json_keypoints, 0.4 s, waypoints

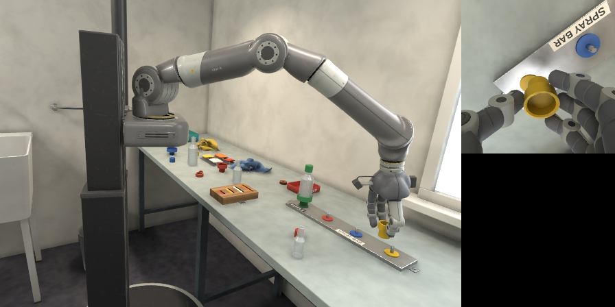R 708 -398 101, 18 1 -98, 40 91 8, 37, tips 0 -28 175, 30 21 177, 0 32 179, -30 21 177. Base. Camera 22 -997 482, 29 92 -25, 96 -28 7
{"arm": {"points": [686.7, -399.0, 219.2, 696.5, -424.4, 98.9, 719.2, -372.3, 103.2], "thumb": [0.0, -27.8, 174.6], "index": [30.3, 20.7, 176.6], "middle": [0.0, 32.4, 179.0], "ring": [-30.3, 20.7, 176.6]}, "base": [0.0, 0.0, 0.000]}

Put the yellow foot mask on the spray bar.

{"arm": {"points": [707.7, -418.9, 203.0, 721.5, -438.6, 83.5, 738.5, -399.5, 86.6], "thumb": [0.0, -21.0, 172.5], "index": [30.3, 20.8, 175.9], "middle": [0.0, 19.5, 176.2], "ring": [-30.3, 20.8, 175.9]}}
